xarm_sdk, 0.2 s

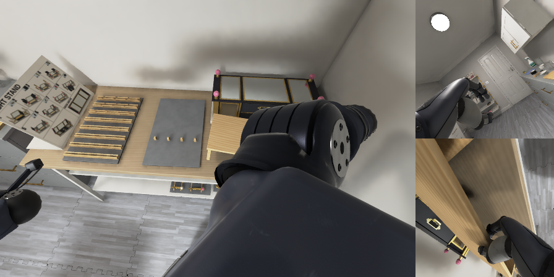R 140 -537 118, 81 -53 24, 17 -17 -97, 6, tips 14 36 124, 23 57 125, 8 56 125, -10 43 55, -22 42 51. L 686 160 355, 65 36 -67, -59 -32 -74, 30, tips 15 -24 125, 24 -69 126, 6 -69 125, -10 -40 66, -21 -39 60. Base. Head -57 55. Camera 90 -61 823, 32 -48 -82, -83 -55 0
right.set_servo_cartesian([139.8, -536.8, 118.4, -76.1, -2.6, -124.0])
right.set_gripper_position(49)
right.move_thumb(14.3, 36.2, 124.1)
right.move_index(22.6, 57.1, 124.9)
right.move_middle(8.4, 56.5, 125.5)
right.move_ring(-9.9, 42.9, 55.4)
right.move_little(-22.0, 42.4, 50.7)
left.set_servo_cartesian([686.1, 160.5, 355.3, -131.9, 0.3, -61.2])
left.set_gripper_position(263)
left.move_thumb(14.8, -24.4, 124.8)
left.move_index(24.0, -69.2, 125.6)
left.move_middle(6.5, -69.1, 125.1)
left.move_ring(-9.8, -40.1, 65.8)
left.move_little(-21.1, -38.9, 59.7)
base.move(0.0, 0.0, 0.0)
head.move(-56.6, 55.0)

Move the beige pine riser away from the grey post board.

right.set_servo_cartesian([143.5, -543.0, 107.6, -74.7, -6.6, -118.1])
right.set_gripper_position(0)
right.move_thumb(13.5, 67.0, 109.3)
right.move_index(20.6, 42.7, 118.9)
right.move_middle(4.8, 39.5, 116.5)
right.move_ring(-10.0, 43.1, 55.1)
right.move_little(-21.6, 42.3, 50.7)
left.set_servo_cartesian([685.8, 161.1, 355.5, -131.9, 0.2, -61.2])
left.set_gripper_position(260)
left.move_thumb(14.8, -24.6, 124.8)
left.move_index(24.0, -69.3, 125.5)
left.move_middle(6.5, -69.2, 125.0)
left.move_ring(-9.8, -40.0, 65.8)
left.move_little(-20.8, -38.8, 59.7)
head.move(-56.5, 55.0)
